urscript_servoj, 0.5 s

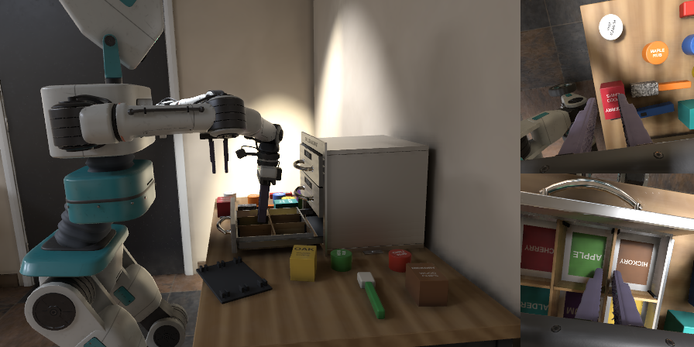R joints 92 -3 -106 66 -74 79 -113, 453 56 55, -14 0 -99, 2 100 0, 16. L joints 84 80 -74 130 -84 98 -42, 330 329 160, 0 0 -100, 100 -3 0, 34. Torso joints 290. Base. Camera 354 -1058 417, 9 98 -20, 99 -10 -4
servoj([1.5996, -0.0467, -1.8414, 1.1532, -1.3000, 1.3858, -1.9683]) # right
rq_move(223) # right
servoj([1.4667, 1.3979, -1.2927, 2.2644, -1.4741, 1.7139, -0.7261]) # left
rq_move(188) # left
set_torso([0.290])
set_base([0.000, 0.000, 0.0000])

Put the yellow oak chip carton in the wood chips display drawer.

servoj([1.6993, 0.0165, -1.8328, 1.2419, -1.2544, 1.3978, -1.8696]) # right
rq_move(144) # right
servoj([1.4669, 1.3971, -1.2925, 2.2648, -1.4740, 1.7144, -0.7250]) # left
set_base([0.000, 0.000, 0.0001])
